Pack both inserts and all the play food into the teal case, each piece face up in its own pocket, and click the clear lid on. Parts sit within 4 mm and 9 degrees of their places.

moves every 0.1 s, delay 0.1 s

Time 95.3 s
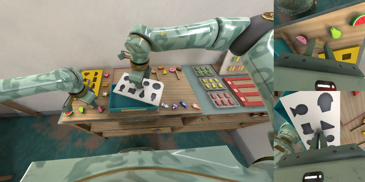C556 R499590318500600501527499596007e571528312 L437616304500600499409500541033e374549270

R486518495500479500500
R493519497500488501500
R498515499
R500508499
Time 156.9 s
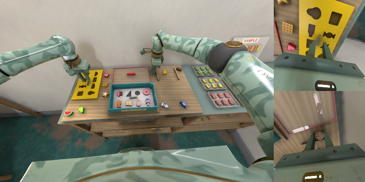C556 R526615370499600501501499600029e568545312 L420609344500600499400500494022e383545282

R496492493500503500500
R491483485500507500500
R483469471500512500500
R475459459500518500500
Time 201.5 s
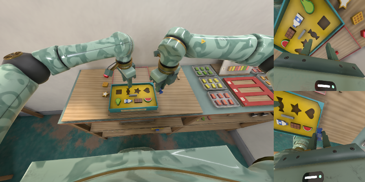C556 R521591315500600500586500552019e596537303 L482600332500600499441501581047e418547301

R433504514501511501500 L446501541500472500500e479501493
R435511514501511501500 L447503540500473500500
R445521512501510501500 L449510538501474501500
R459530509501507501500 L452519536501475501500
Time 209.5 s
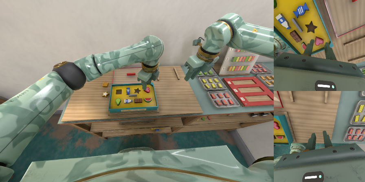C556 R564588329499600501595500532025e620534282 L511598326500600501559499581037e442554302

L438487514499485500508
L431497516499484500500e443499492
L428507516499483500500e444508487
L427519516500483501500e447515481
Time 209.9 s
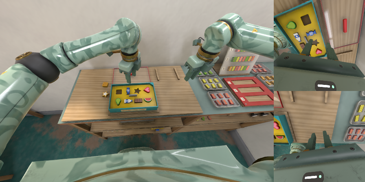C556 R564588329499600501595500532025e620534282 L488591332501600501543499590045e422548302

L429530516500483501500
L434537515500484500500
L445536512500487501500
L461526508500491501500
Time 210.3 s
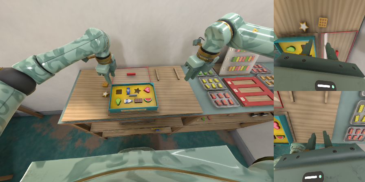C556 R564588329499600501595500532025e620534282 L459602339501600501519499598045e402556293

L479513504500495501500
L491505501
hold
hold
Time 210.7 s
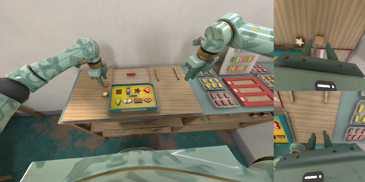C556 R564588329499600501595500532025e620534282 L447609341500600500511500599045e397559289

hold
hold
L501504500
L502510500
L501513500
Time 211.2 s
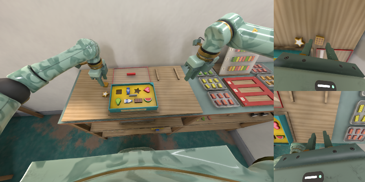C556 R564588329500600501595500532025e620534282 L448611341500600500511500599045e397560289

L500512500
L500510500
L500507499
L500503499
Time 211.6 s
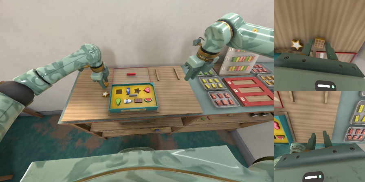C556 R564588329500600501595500532025e620534282 L448616341500600500511500599045e398563288

hold
hold
L500500500500500500481
hold
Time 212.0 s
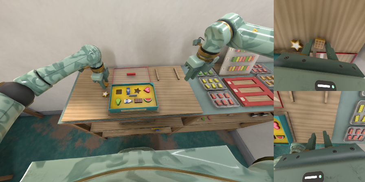C556 R564588329500600501595500532025e620534282 L448616341500600500511500599044e398563288

hold
hold
L500499499500500500495
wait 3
L501493499
L503484497500499500500
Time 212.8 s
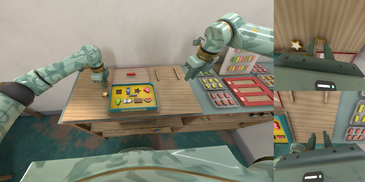C556 R564588329500600501595500532025e620534282 L448616341500600500511500599030e398563288

L510470492500498500500
L519461485500496500500
L530461477500494499500
L538469471499493499500
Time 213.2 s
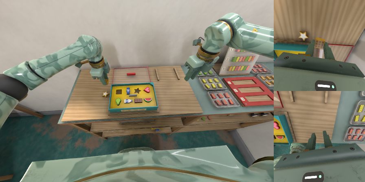C556 R564588329500600501595500532025e620534282 L453603337500600501507499600030e397557290

L541483469499493500500
L539497471499493500500
L530511477499494500500e515508507
L519518485500496499500
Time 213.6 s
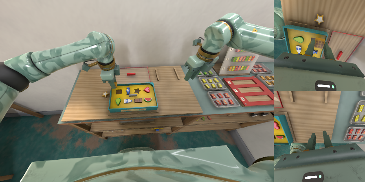C556 R564588329500600501595500532025e620534282 L469598325500600501497499600030e402550295

L510518492
L503512497
L500507498
hold
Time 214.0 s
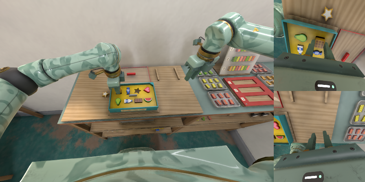C556 R564587329500600501595500532025e620534282 L473604322500600501494499600030e405555295

L500500500
hold
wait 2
L500501499
L500503499
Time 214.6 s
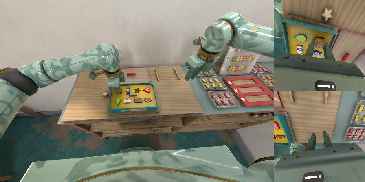C556 R564587329500600501595500532025e620534282 L473605322500600501494499600030e405555295

L500504499
L500504500
L500504500
L500504500
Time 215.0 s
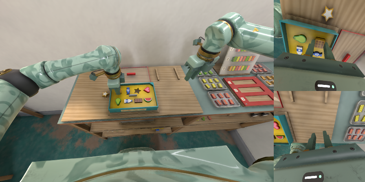C556 R564587329500600501595500532025e620534282 L473606322500600501494500600030e405556294

L500503500
hold
hold
L500500499
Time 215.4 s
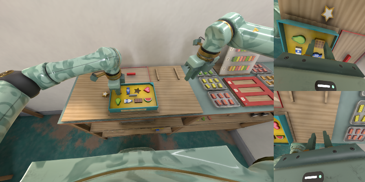C556 R564587329500600501595500532025e620534282 L473608322500600501494499600030e405557294

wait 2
L499500500500500500510
L499500500500500500505
L500498499
L500490499
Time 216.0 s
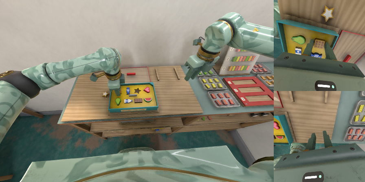C556 R564587329500600501595500532025e620534282 L473608322500600501494499600035e405557294

L499482500
L491479500500503501500
L480482500499507501516
L464490501499513500500
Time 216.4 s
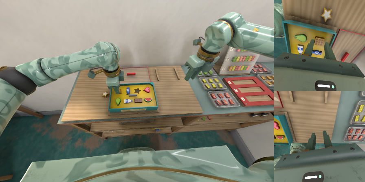C556 R564587329499600501595500532025e620534282 L471602322500600501496499600035e404553295

L453500501500517500500
L458513501500515500500e472516476
L471522500500511501500e483521481
L486522500
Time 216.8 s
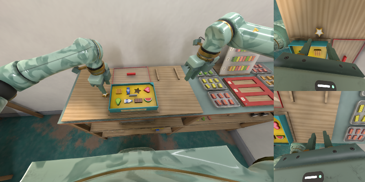C556 R564587329499600501595500532025e620534282 L455602323500600500516500599051e392555287

L495517500
L499508500500500500500
L500503499
hold
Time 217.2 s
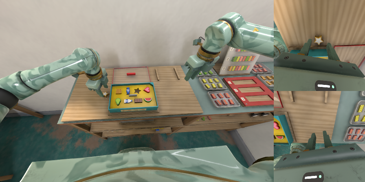C556 R564587329499600501595500532025e620534282 L451609323499600500521500598051e390560284

hold
hold
L500504500
L501509500
L501512499
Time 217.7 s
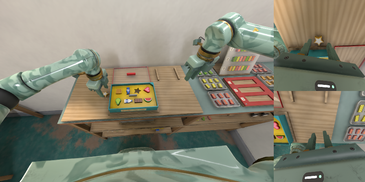C556 R564587329500600501595500532025e620534282 L451611323499600500521500598051e390560284

L500512499
L500510500
L500507500
L500503500
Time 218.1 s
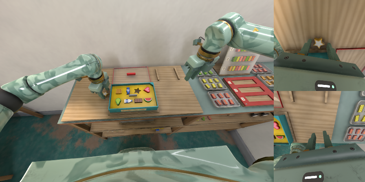C556 R564587329500600501595500532025e620534282 L452615323500600500521500598051e391564283

hold
hold
L500499499500500500481
hold
hold
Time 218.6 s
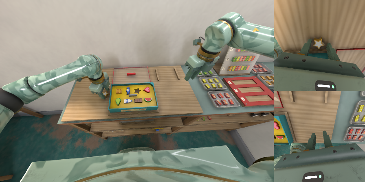C556 R564587329500600501595500532025e620534282 L452616323500600500521500598049e391564282

hold
L500500500
L500500500500500500495
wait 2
L500491499
L500481499
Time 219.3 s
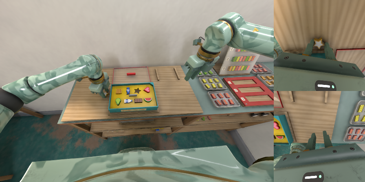C556 R564587329500600501595500532025e620534282 L452616323500600500521500598036e391564282

L502465500500499500500
L505456500500496500500
L516461500500488500500
L528474500500480500500
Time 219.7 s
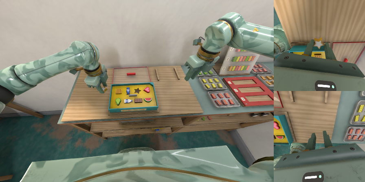C556 R564587329500600501595500532025e620534282 L453601323500600501516500599036e390556285

L541487501500470500500
L550495502500463500500e538487524
L554499501500460499500e544489523
L555499501500459499500e544488520
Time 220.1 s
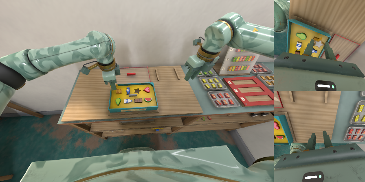C556 R564587329500600501595500532025e620534282 L471597323499600500472500596036e402547295

L554501501501459499500e547488518
L551503501501462500500e546490514
L542510501501469499500
L530517501501478499500
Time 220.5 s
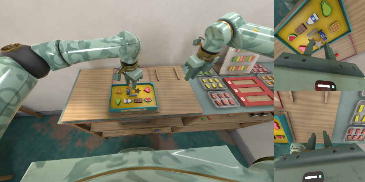C556 R564587329500600501595500532025e620534282 L493597324498600500425499566036e421542302

L515520500500488499500
L506516500
L501509499
hold
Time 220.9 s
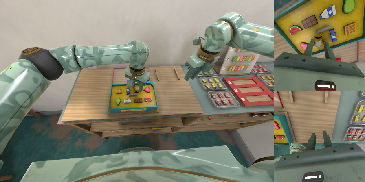C556 R564587329500600501595500532025e620534282 L499604324499600499416500554036e429545303

hold
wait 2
L499501500500501500500
L499503499500502500500
L500504499
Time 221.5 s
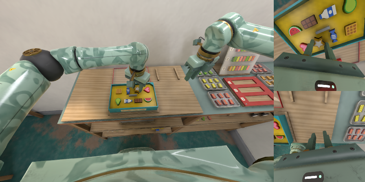C556 R564587329499600501595500532025e620534282 L498605324499600500416500555036e429546303

L500504499
L500504500
L500504500
L500503500
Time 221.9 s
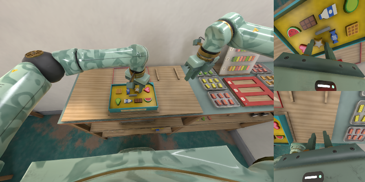C556 R564587329499600501595500532025e620534282 L499607324499600499417500555036e429547303

hold
hold
L499500499
hold
hold
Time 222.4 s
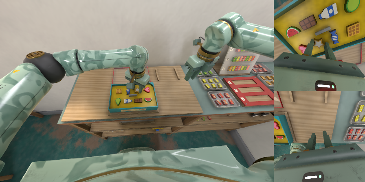C556 R564587329499600501595500532025e620534282 L498608324499600500417500555036e429548303

L500500500500500500510
L500499500500500500506
hold
hold
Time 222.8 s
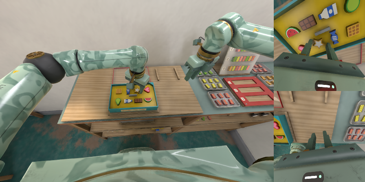C556 R564587329499600501595500532025e620534282 L498608324499600499417500555044e429548303

L500499499
L500492499
L500484501500501500500
L499479506500504500500
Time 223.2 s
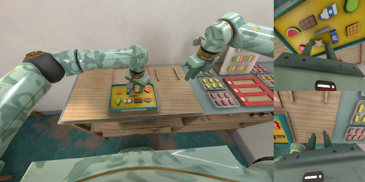C556 R564587329500600501595500532025e620534282 L498607324499600499417500555042e429547303

L497480513500509500484
L493487526500519500500
L489495539500528500500
L486501549501534500500
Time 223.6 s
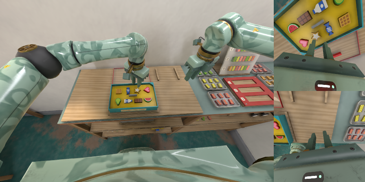C556 R564587329499600501595500532025e620534282 L497599330500600499426500567026e429543304

L485505554501537500500
L485513553501537500500
L487520547501534500500
L490521534501525500500
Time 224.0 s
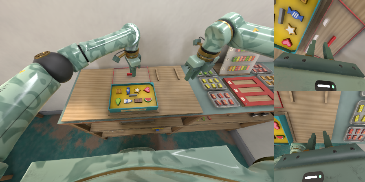C556 R564587329500600501595500532025e620534282 L491602351500600499467501595026e437549303

L493516522501515500500
L496508511502507501500
hold
hold
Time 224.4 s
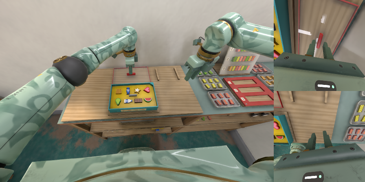C556 R564587329500600501595500532025e620534282 L488608361500600499493501600026e447551302

hold
hold
L501505500501501500500
L502510500
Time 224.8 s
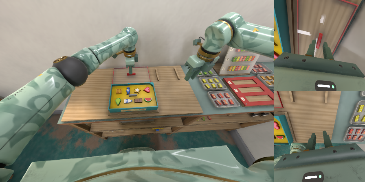C556 R564587329499600501595500532025e620534282 L488608361499600500493500600026e446551302

L501513500
L500512500
L499510499
L500507499
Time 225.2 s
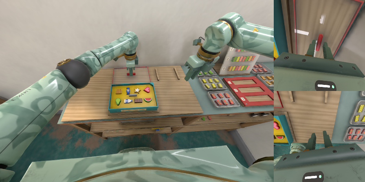C556 R564587329499600501595500532025e620534282 L489613362499600501494499600026e448553302

hold
hold
hold
L500499500500500499474
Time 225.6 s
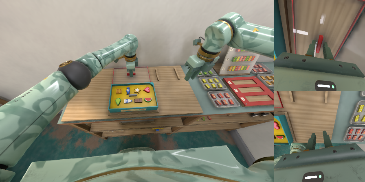C556 R564587329499600501595500532025e620534282 L489615362499600501494499600026e448554301

hold
L500500499500500500500
L500500499
hold
hold
